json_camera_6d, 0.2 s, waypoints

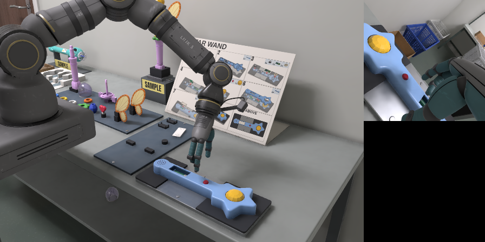R 50 98 866, -1 91 40, -47 35 -81, 50, tips 12 2 105, 17 78 106, 3 51 94. Base. Camera 527, 0 -90 -43
{"arm": {"position": [0.050, 0.098, 0.866], "rotation": [0.880, 0.198, -0.432, -0.475, 0.352, -0.806], "gripper": 0.050, "thumb": [0.012, 0.002, 0.105], "index": [0.017, 0.078, 0.106], "middle": [0.003, 0.051, 0.094]}, "base": [0.000, 0.000, 0.000]}

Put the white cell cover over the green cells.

{"arm": {"position": [0.050, 0.098, 0.866], "rotation": [0.880, 0.197, -0.432, -0.475, 0.353, -0.806], "gripper": 0.061, "thumb": [0.012, -0.010, 0.104], "index": [0.012, 0.089, 0.104], "middle": [0.005, 0.037, 0.065]}, "base": [0.000, 0.000, 0.000]}
